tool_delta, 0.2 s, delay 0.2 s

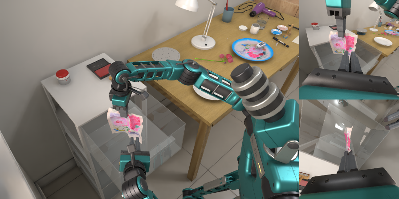R -101 720 619, 0 100 0, -19 -1 -98, 2. L -55 732 493, -6 27 96, 99 12 3, 8. Camera 1702, 0 72 69, 100 0 0

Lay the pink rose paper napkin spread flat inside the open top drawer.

R490499506497499532498 L486526491513489530501
